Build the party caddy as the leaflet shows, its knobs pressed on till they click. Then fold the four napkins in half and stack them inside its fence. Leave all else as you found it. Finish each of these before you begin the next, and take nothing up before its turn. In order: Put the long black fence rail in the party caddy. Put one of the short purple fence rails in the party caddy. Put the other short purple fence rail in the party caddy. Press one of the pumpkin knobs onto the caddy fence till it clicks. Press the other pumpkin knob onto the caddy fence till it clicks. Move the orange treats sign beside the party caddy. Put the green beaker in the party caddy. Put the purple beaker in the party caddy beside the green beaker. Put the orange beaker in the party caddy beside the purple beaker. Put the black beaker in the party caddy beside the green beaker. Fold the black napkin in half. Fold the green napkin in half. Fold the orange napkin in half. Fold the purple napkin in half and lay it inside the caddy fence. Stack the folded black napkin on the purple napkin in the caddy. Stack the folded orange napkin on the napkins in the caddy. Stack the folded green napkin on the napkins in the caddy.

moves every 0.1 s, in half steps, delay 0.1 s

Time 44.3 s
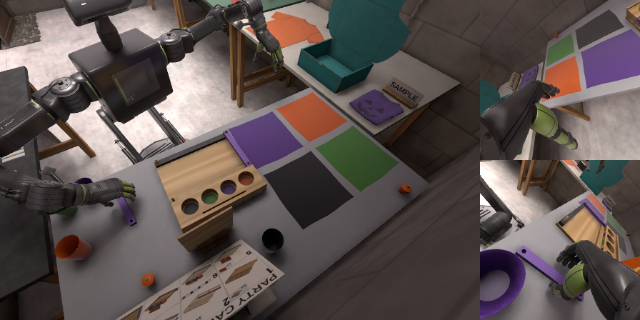C556 R398671331500600500574500568046t515516624i521577625m504578625r487578621l472580610e314628338 L531639476500600500422500562096t515512623i521394624m504394625r487393622l472396602e476624550

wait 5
R502500499
hold
hold
hold
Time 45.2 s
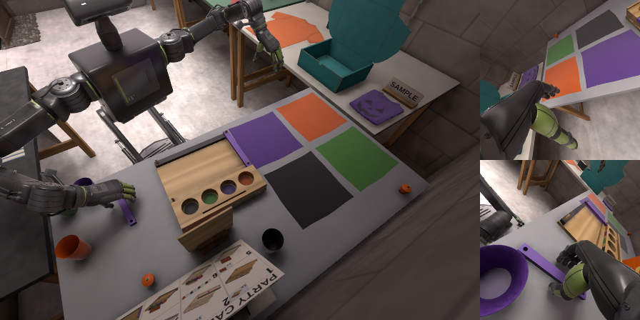C556 R398672331500600500574500568046t515516624i521577625m504578625r487578621l472580610e313628338 L531639476500600500422500562096t515512623i521394624m504394625r487393622l472396602e476624550

R500500500
R500504500
R500506500
R500506500
R499506498
R499506498
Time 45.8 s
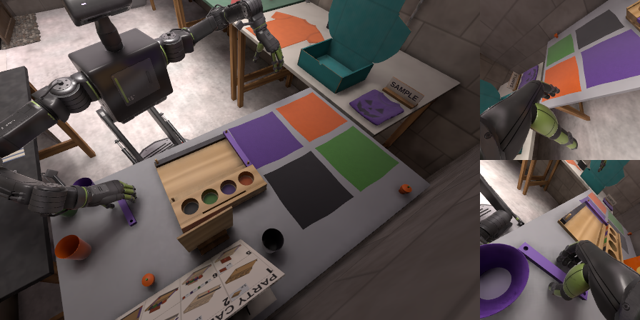C556 R398674331500600500574500568046t515516624i521577625m504578625r487578621l472580610e313628338 L531639476500600500422500562096t515512623i521394624m504394625r487393622l472396602e476624550

hold
R500502500
R500502500
R500504500
